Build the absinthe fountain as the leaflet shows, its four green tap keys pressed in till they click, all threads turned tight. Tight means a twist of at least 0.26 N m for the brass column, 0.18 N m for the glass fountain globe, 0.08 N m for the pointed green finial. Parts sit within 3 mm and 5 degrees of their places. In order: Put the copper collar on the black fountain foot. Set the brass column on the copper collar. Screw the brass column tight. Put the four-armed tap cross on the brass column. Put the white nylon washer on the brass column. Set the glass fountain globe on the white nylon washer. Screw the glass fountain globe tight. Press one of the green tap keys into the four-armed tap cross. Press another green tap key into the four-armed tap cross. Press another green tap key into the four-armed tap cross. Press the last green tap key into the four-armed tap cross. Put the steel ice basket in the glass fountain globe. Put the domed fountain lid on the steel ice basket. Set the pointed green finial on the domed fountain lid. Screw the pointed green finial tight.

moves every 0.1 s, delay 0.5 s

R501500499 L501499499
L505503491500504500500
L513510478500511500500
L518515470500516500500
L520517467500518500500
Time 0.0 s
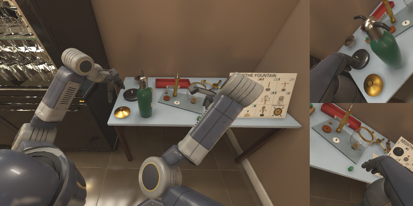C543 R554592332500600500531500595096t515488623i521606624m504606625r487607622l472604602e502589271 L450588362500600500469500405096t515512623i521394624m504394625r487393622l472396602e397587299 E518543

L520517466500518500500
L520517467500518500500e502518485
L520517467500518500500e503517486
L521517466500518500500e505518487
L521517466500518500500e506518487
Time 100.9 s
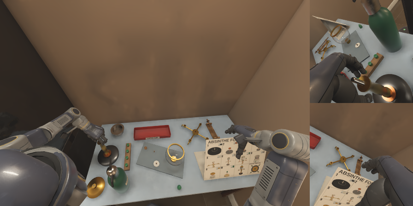C543 R586620311500600500512500599096t515488623i521606624m504606625r487607622l472604602e570630243 L409671342500600499402500519044t515483624i524424625m506424625r490459562l478460556e388587285 E518543

L501499500501470500500e493479492
L502500500501474501500e490464511
L501500499500475500500r500501500e490449527
L500498499500483499500
hold
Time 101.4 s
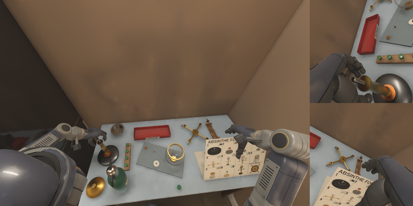C543 R586620311500600500512500599096t515488623i521606624m504606625r487607622l472604602e570630244 L408671342500600499430500429044t515483624i524424625m506424625r490459565l478461558e381587258 E518543

hold
hold
Lt500495500i500504500m500505500
L501500499
Lt500495500i500504501m500505500
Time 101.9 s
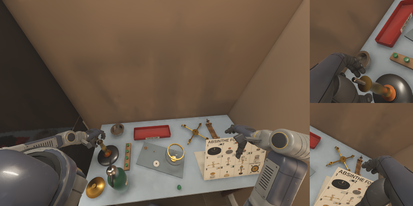C543 R586620311500600500512500599096t515488623i521606624m504606625r487607622l472604602e570630243 L408671342500600500464500407044t515483624i524424625m506424625r490460566l479461559e377569263 E518543

L501499499t500496500i500504501m500505500
Lt500496500i500505500m500505500
Lt500501500i500507500m500501500
Lt500501500i500507500
Lt501489498i499505499m500506498
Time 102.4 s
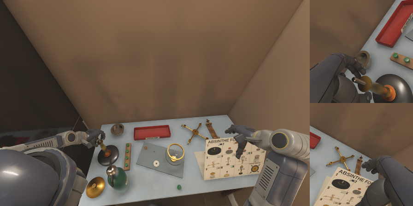C543 R586620311500600500512500599096t515488623i521606624m504606625r487607622l472604602e570630244 L409671342500600500464500407036t515479624i524427625m506428625r490460566l479461559e377568264 E518543

Lt502476493i498511496m500512495r500500497l500500498
Lt503470490i498514495m499515494
Lt502475493i498513496m499513496r500500497l501500497
Lm499513495r500500497
Lr500500497l501500498
Lr500500497l500500498
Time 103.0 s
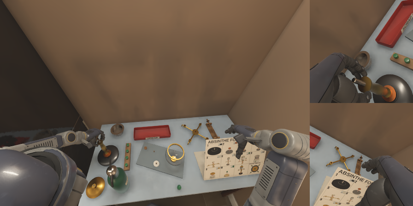C543 R586620311500600500512500599096t515488623i521606624m504606625r487607622l472604602e570630243 L409671342500600500464500407031t515478625i524432626m506431626r490460566l479461559e377568264 E518543

L500500499500504501500
L500500499500515501500i499513496r500500497l500500498
L500499498500524500500t502474492i499514496l500499498
L500499498501528499500t501471490i498515495m500514495r499499498
L500500498501534499500t502469489i498516495m500516494l500499499
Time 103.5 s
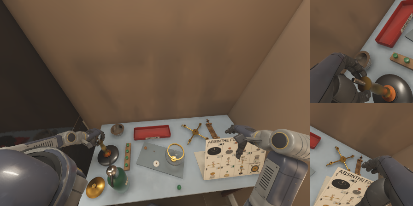C543 R586620311500600500512500599096t515488623i521606624m504606625r487607622l472604602e570630243 L409671342500600500464500407028t515476624i523432626m506432625r491460562l479460556e377568264 E518543

L500500499500544500500t502468488i498517494r500499499l500499499e507515528
L501499499500552500500t502467487i498518494m500517493r500498499
L501500499500554500500l500499499
L501500498500553500500
L501499498500554500500e519495555
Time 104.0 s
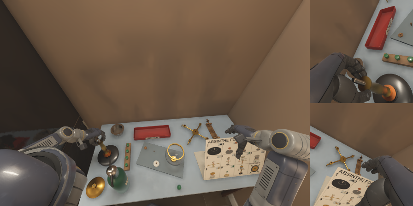C543 R586620311500600500512500599096t515488623i521606624m504606625r487607622l472604602e570630244 L409671342500600499441499419028t516475624i524432626m505432625r491460558l479460553e380583257 E518543

L501500498500554500500
L501500498500554500500e525493548
L501499498500553501500
L501499498500553501500e521490532
L501499498500542500500
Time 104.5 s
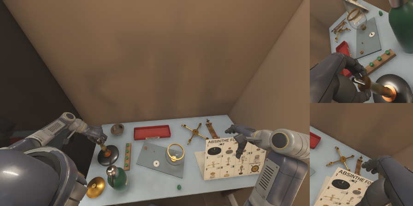C543 R586620311500600500512500599096t515488623i521606624m504606625r487607622l472604602e570630243 L409671342500600500400500505028t516475624i524432625m506432625r490458556l478458551e386588278 E518543

L501499498500520500500
hold
hold
Lt500474492i498513496m500513495r500499499
Lt500491498i499505499m500505499r500499500
